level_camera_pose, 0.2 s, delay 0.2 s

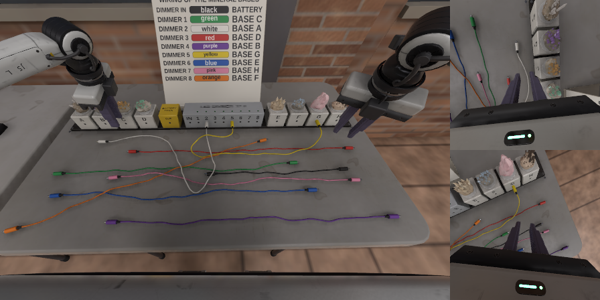R 330 349 336, 16 95 25, 85 0 -52, 26. L -361 398 431, -17 97 15, -6 -16 99, 26. Base. Head 0 53. Camera 510, 0 79 61, 100 0 0
R582587334516595525585500448026 L410600358483597515494484599026 B500500500 E500500

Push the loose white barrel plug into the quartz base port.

R581586328518596523581500441026 L393602358483598511470484594026 E501500
